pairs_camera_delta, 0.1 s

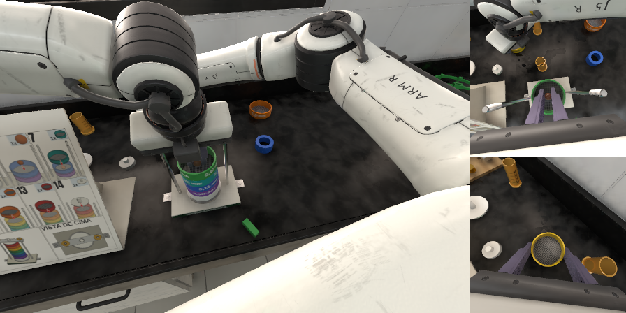R -244 -85 611, -39 31 87, 61 -62 50, 81. L -82 5 395, -8 32 95, 98 -16 13, 17. Base. Head -22 51. Camera 1343, 0 -63 -77

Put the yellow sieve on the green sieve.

R: position x=+0 y=+0 z=+0 rotation rx=-0.1 ry=+0.0 rz=+0.1 grip=-5 | L: grip=+15 | base forward=+0 left=+0 turn_left=+0.0 | head pan=+0.1 tilt=+0.0
